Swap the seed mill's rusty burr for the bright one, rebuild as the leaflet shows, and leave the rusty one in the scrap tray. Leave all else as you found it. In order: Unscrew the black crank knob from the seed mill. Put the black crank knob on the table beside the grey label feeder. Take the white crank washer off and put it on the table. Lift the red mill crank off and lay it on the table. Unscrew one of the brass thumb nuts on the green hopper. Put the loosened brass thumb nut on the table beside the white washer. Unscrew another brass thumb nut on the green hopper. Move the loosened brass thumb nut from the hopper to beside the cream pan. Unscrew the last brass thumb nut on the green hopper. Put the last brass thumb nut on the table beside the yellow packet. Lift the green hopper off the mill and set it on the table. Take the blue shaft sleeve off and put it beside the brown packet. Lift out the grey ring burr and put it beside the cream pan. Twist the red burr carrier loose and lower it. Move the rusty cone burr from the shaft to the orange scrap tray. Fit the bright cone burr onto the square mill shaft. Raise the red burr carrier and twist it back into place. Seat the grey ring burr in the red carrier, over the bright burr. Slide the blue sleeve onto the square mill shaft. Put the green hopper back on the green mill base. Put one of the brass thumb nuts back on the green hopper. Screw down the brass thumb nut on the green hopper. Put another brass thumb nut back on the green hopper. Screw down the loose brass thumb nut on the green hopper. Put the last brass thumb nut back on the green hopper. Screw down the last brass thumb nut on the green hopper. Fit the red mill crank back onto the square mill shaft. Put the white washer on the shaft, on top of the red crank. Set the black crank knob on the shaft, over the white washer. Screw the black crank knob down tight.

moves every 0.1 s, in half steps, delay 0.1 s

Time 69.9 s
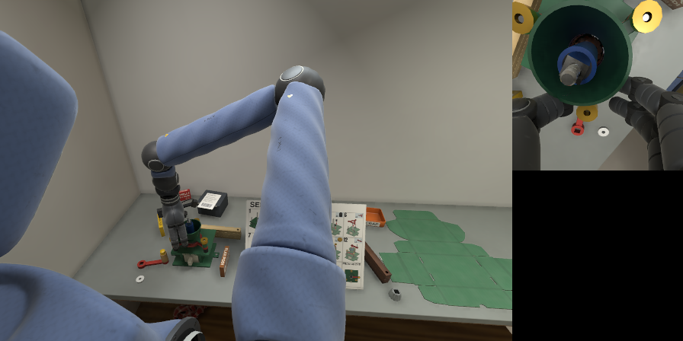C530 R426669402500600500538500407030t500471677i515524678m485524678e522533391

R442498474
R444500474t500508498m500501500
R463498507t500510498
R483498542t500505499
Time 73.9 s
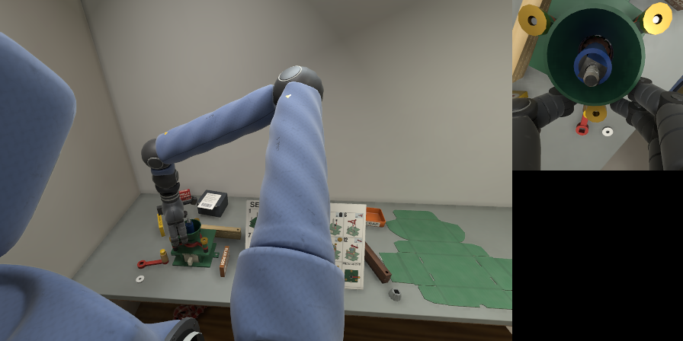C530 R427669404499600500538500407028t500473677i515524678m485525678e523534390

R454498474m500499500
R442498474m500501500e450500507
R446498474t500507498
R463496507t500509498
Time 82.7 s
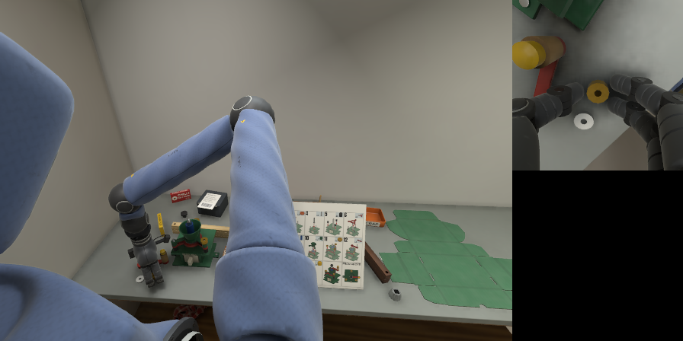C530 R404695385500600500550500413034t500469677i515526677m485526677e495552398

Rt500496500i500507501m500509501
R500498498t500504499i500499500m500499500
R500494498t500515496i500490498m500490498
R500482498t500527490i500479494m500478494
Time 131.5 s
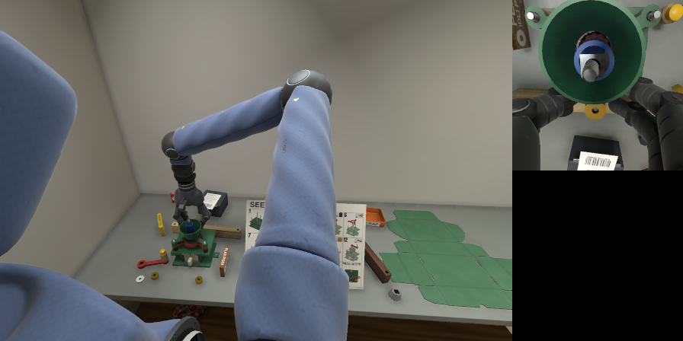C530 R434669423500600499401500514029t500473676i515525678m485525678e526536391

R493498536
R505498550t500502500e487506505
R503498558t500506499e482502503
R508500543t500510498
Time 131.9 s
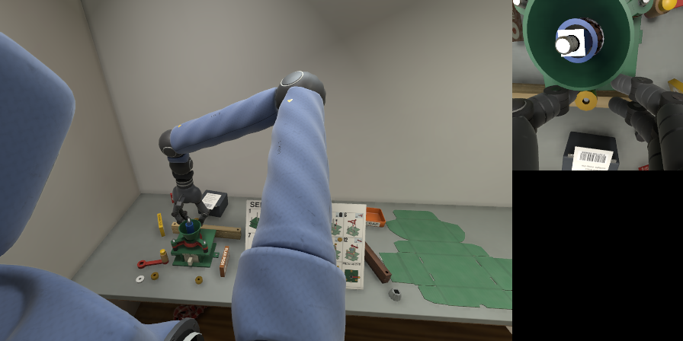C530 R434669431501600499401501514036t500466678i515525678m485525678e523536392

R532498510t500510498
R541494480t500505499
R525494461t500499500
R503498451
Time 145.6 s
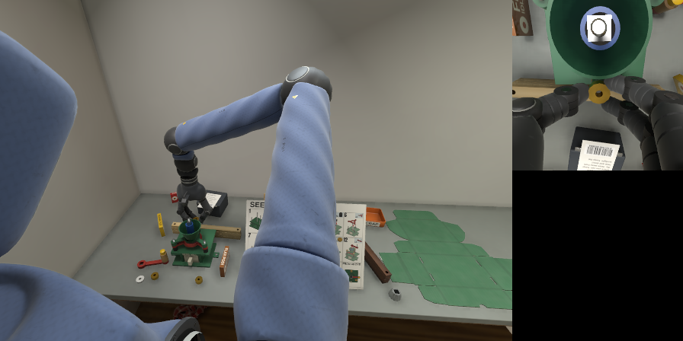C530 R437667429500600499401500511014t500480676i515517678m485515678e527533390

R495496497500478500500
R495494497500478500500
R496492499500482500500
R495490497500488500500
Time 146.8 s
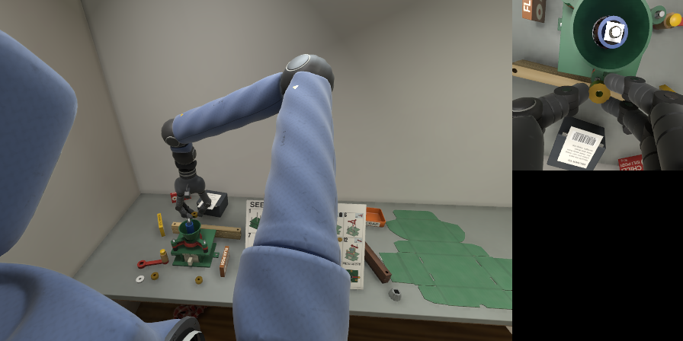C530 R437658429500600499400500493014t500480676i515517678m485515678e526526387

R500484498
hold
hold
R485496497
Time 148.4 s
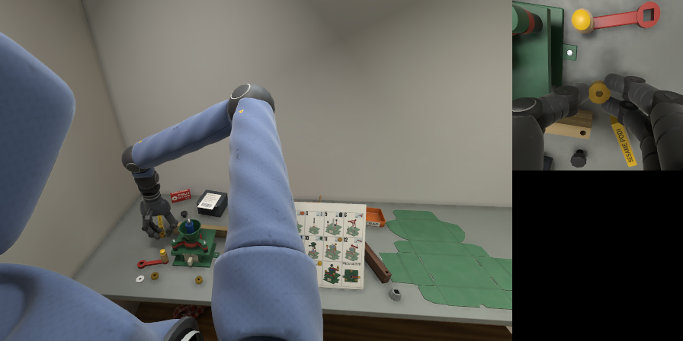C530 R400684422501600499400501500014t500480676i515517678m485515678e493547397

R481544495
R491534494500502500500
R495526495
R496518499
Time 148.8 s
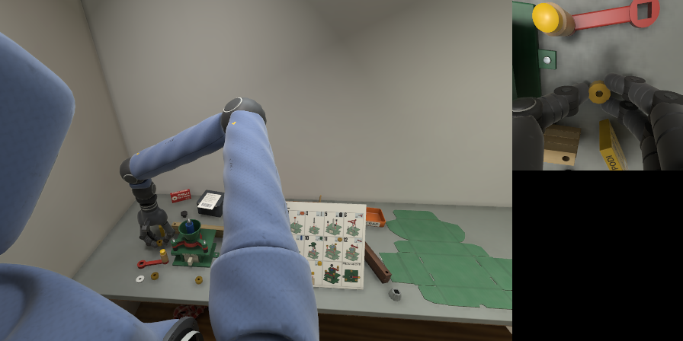C530 R398693421501600499400501501014t500480676i515517678m485515678e489554398

R496512499
R498508498e496504501
R500506498
hold
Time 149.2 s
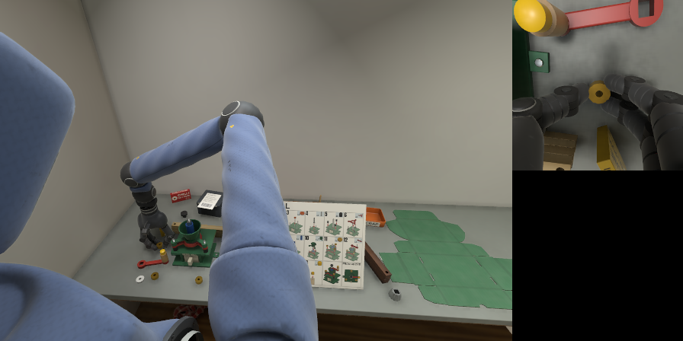C530 R397695421501600499400501501014t500480676i515517678m485515678e488555398

hold
Rt500506498i500495498m500496499
Rt500499500i500499500m500499500
Rt500498500i500502500m500501500
Rt500497500i500503500m500503500
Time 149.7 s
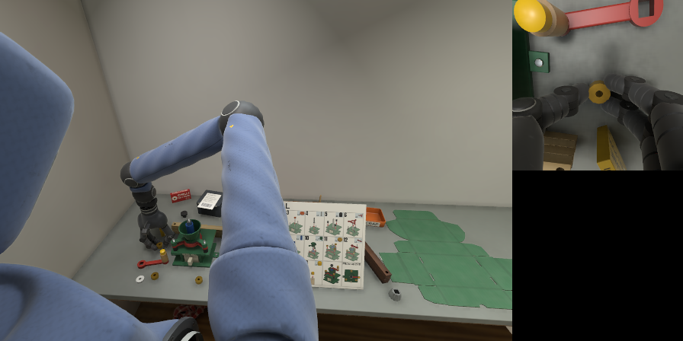C530 R397695421501600499400501501015t500479676i515517678m485515678e488555398

Rt500497500i500505500m500505500
Rt500492500i500510500m500512500
Rt500481500i500521500m500522500
Rt500469499i500532499m500533499
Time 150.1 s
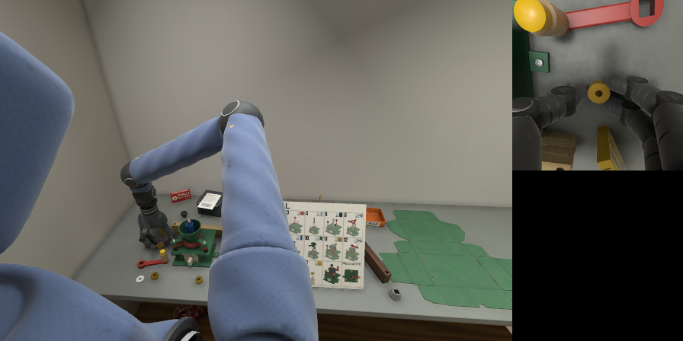C530 R397695422501600499400501501025t500474676i515522677m485522677e488555398

Rt500461498i500540498m500541498
Rt500473499i500539497m500540496
Rt500492501i500530497m500530496
Rt500502501i500506500m500506500
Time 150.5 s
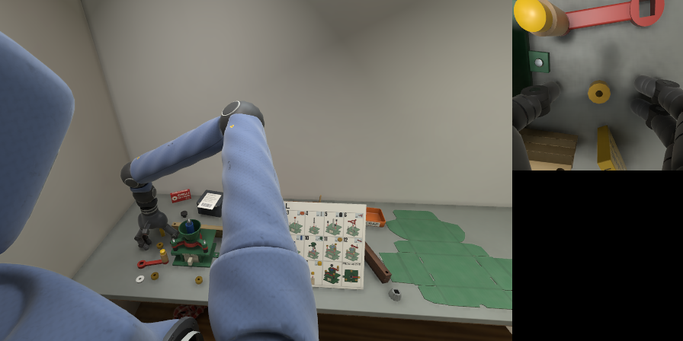C530 R397696421501600499400501501103t500439675i515564676m485565675e488555398

R504494497t500505501i500489502m500489503
R502488498t500504501i500484503m500484504
R500478498i500488502m500488502
R500466498t500501500
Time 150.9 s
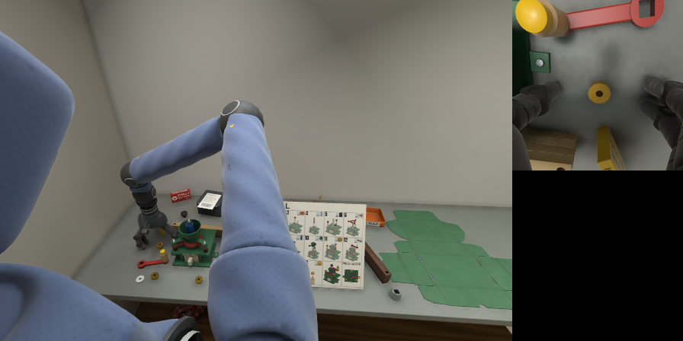C530 R397694421501600499400501501094t500443677i515559677m485559677e489554398

R500448498
R500428498e512456490
R507412497e518444486
R517402493e530438484
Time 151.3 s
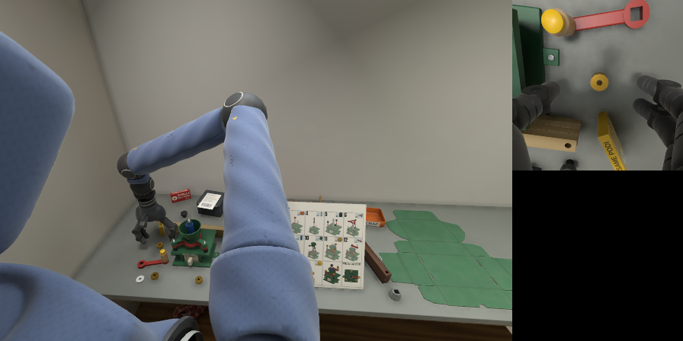C530 R398681421501600499400501501089t500444677i515556678m485556678e492544396

R529398491500502500500e539434480
R537398489e547438479
R544404488498504500500e553442478
R552406486
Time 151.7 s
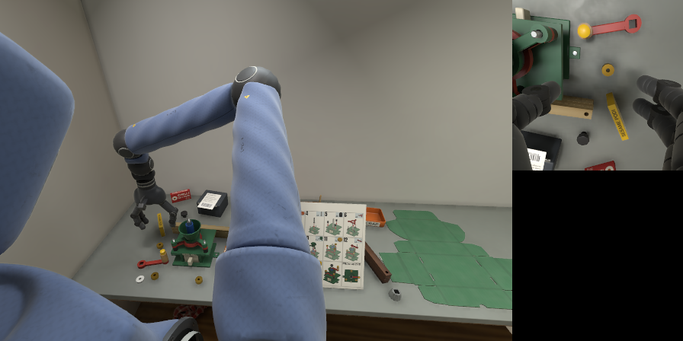C530 R405659420500600500400500503089t500444676i515556678m485556678e503529391

R560416483498502498500
R570430481498504498500
R578452479e576468473
R585478478500502498500e579480477
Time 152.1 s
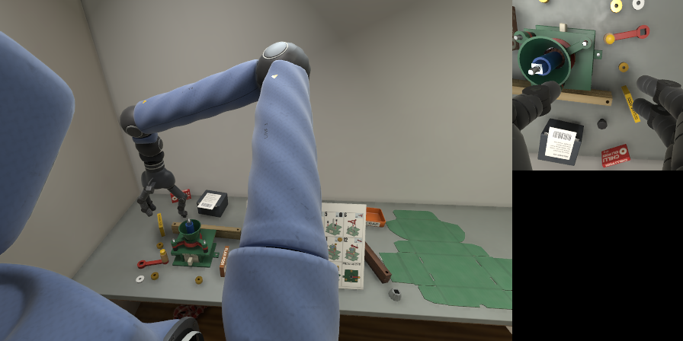C530 R419642416500600500400500505089t500444676i515556678m485556678e520518384

R578502479500502498500e570498485
R556524485e550516497
R531540490e528526507
R511544496e508528513
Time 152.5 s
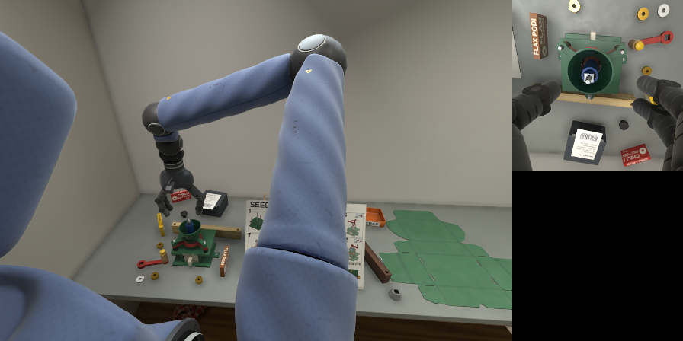C530 R435645412500600500400500506089t500444676i515556678m485556678e532520383

R502536498
R499524496
R499512496
R498504498
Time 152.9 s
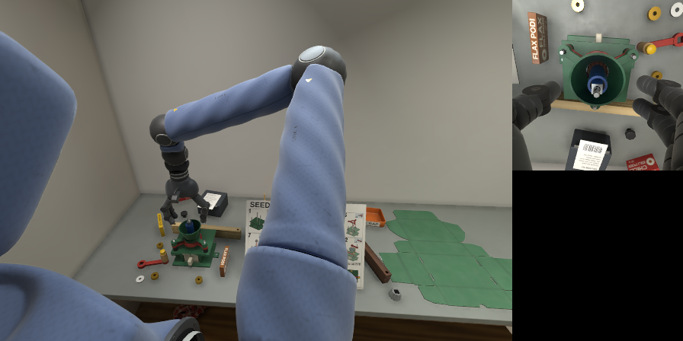C530 R436652412500600499400501506089t500444676i515556678m485556678e532524384

R498500498
hold
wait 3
R497496496
hold
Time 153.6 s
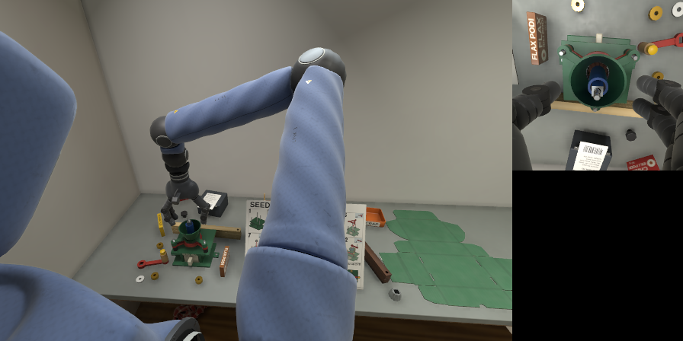C530 R436652412500600499400501506089t500444676i515556678m485556678e532524385

hold
hold
R498510498
R498522498
R498532498
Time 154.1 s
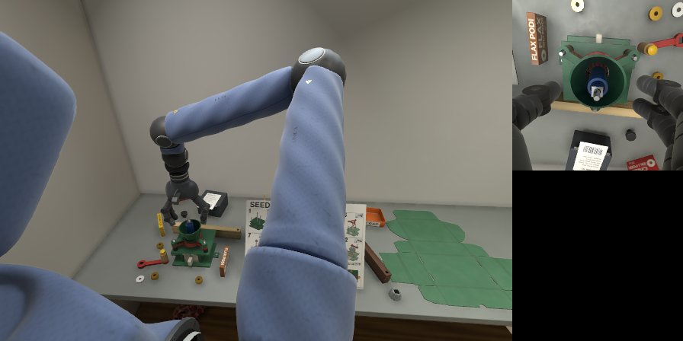C530 R436654412501600499400501506089t500444676i515556678m485556678e531526385

R497536496
R497528496
R498516498e497510505
R498508498
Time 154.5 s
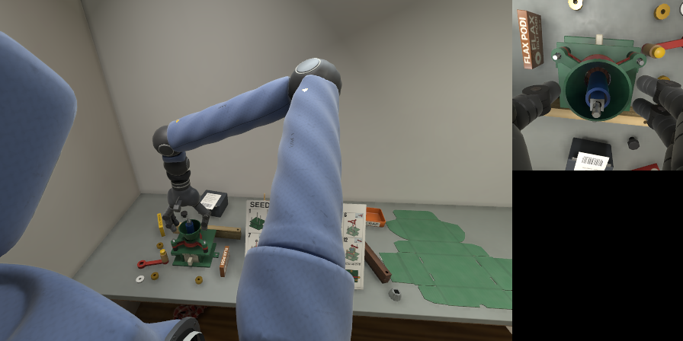C530 R436661412501600499400501506089t500444676i515556678m485556678e531530387

hold
hold
R498498498
Ri500496500m500495500
Rt500501500i500495500m500494500
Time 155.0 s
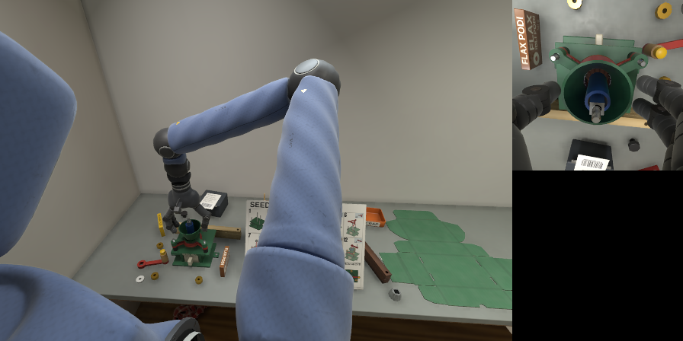C530 R436662412500600499400501506089t500444676i515555678m485555678e530530387

Rt500502500i500495500
Rt500505500i500495500m500495500
Rt500505500i500495500m500495500
Rt500505500i500495500m500495500
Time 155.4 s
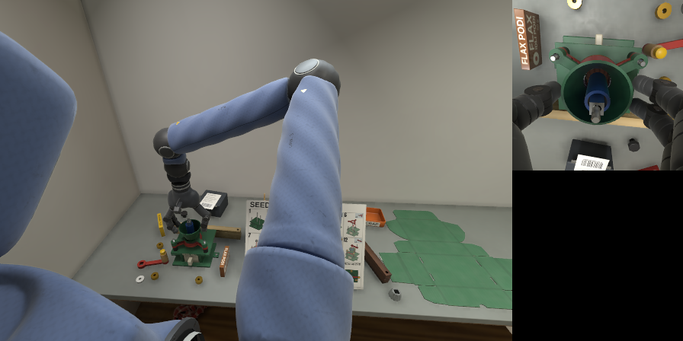C530 R436662412500600499400501506079t500447676i515549678m485549678e530530387

Rt500505500i500495500m500495500
Rt500499500i500495500m500495500
Rt500499500i500495500m500495500
Ri500495500m500500501
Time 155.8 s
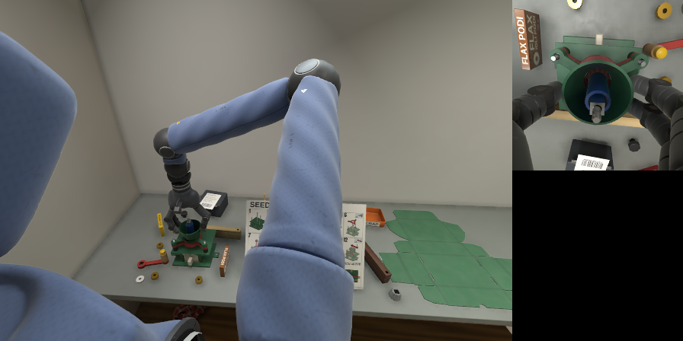C530 R436662412500600499400500506074t500448677i515544678m485544678e530530387

Rt500503500i500499500m500499500
Rt500508500i500497500m500496500
Rt500513499i500494499m500492499
Rt500513499i500491499m500491499
Rt500513498i500490498m500490498
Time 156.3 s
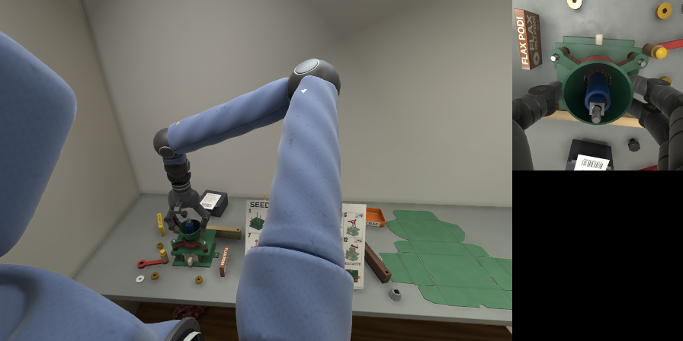C530 R436662412500600499400500506070t500451677i515543678m485543678e530530387

R496492499i500489499m500489499
R496484499
R498470498
R497454496
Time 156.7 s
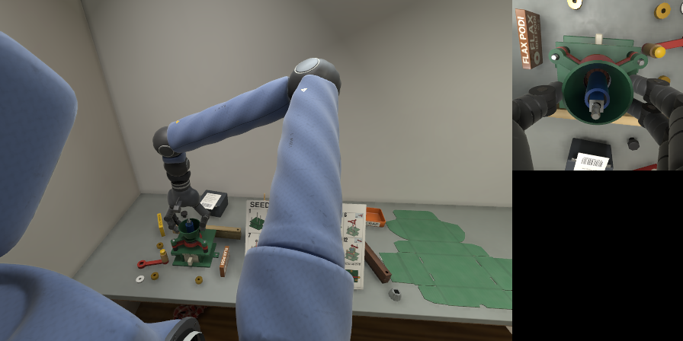C530 R436659412501600499400501506069t500451676i515543678m485543678e531528387

R497434496
R498418498e506454477
R498418498e505452475
R496428499e504462479
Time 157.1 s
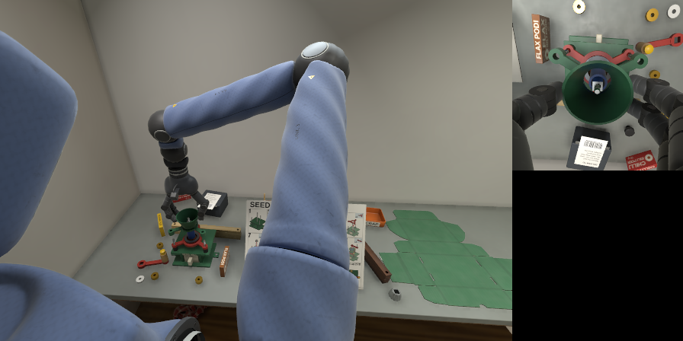C530 R436643411500600499400500506069t500451676i515543678m485543678e532518382

R498448498e503474485
R498466498e502484491
R498480498e501492496
hold
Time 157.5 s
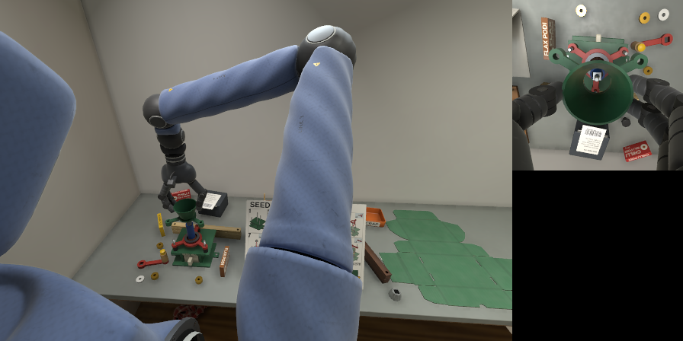C530 R435635412500600499400500506069t500451676i515543678m485543678e533514379

hold
hold
hold
R505492507
R514486518
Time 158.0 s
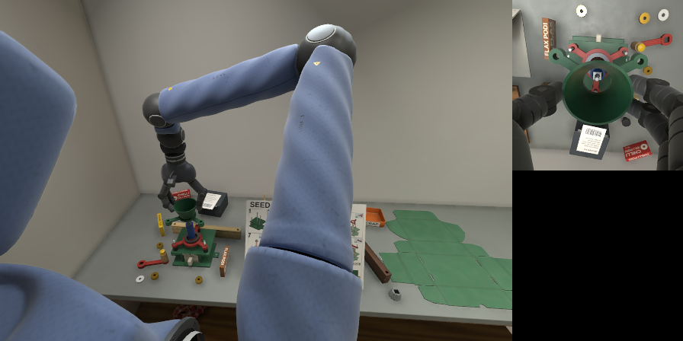C530 R436635412501600499400501506069t500451676i515543678m485543678e533514379

R526478532
R539476546
R549482556500498500500e522496490
R555496565e521504494
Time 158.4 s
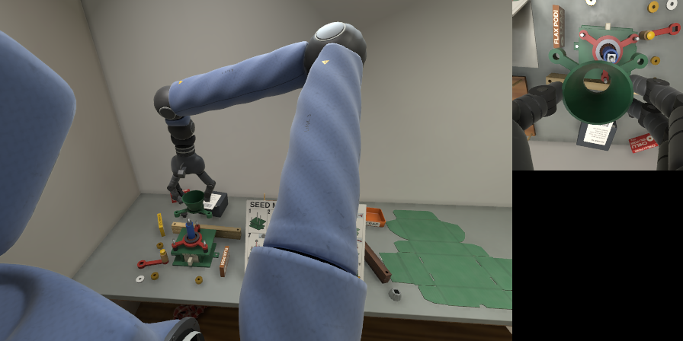C530 R445632422500600499400500506069t500451676i515543678m485543678e538512376

R553524565e520522506
R553552563500498500500e517538517
R550566560e514546522
R550570558502498500500e514550522
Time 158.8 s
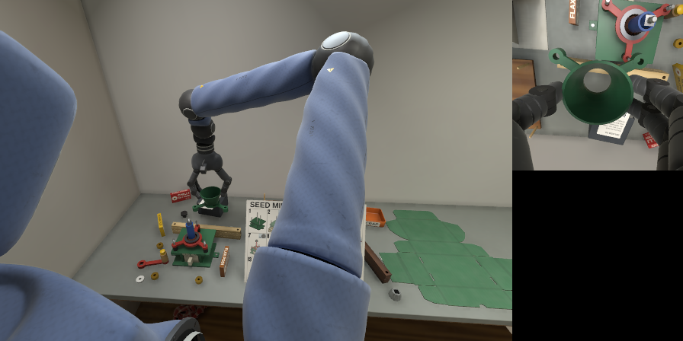C530 R457642437500600498400500504069t500451676i515543678m485543678e542519379

R549568556e512550520
R552568557502498500500e508552521
R550568558e506552521
R548570558504498499500e504554522
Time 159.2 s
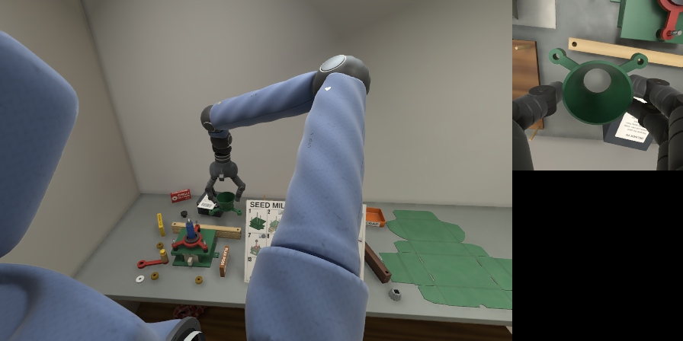C530 R469658450499600498400499503069t500451676i515543678m485543678e544530383

R542574549e500556522
R534576538502498500500e498558523
R519566527e495550519
R510556512
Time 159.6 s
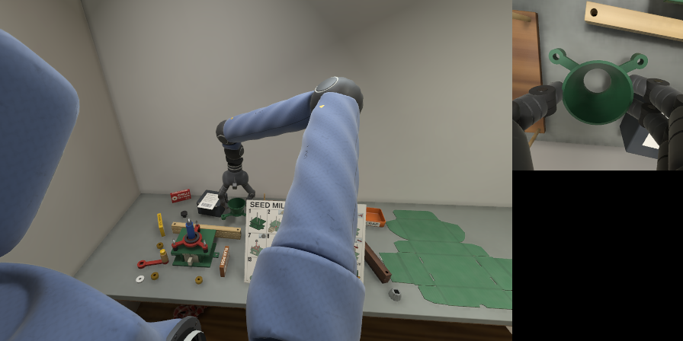C530 R477675460499600498400499502069t500451676i515543678m485543678e544541388

R503542504
R500530502
R500520500
R500514498
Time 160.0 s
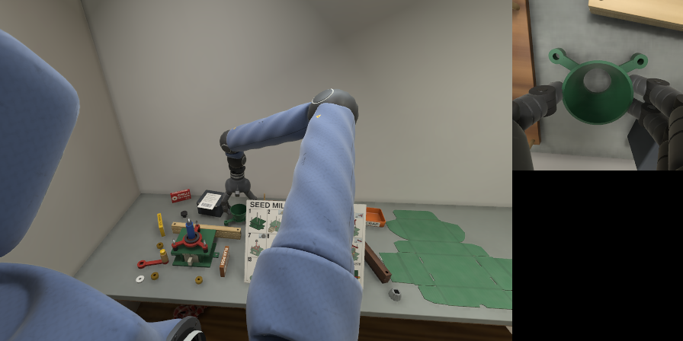C530 R478683461499600499400499501069t500451676i515543678m485543678e544547389

R498508498
R498504498
R498500498
hold
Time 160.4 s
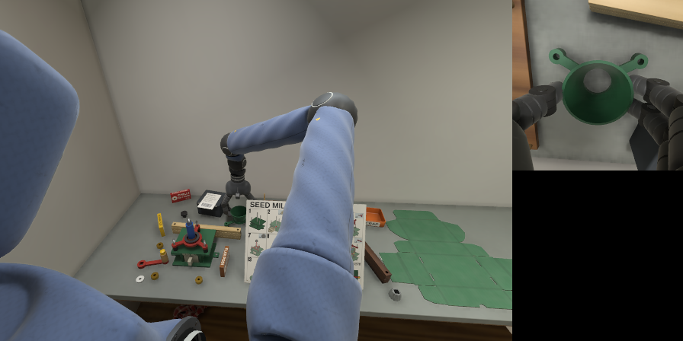C530 R478685461499600499400499501069t500451676i515543678m485543678e544548390

hold
R498500498t500506499i500495499m500495499
Rt500499500i500499500m500499500
Rt500498500i500502500m500502500
Rt500497500i500503500m500503500
Rt500497500i500504500m500504500
Rt500493500i500509500m500509500
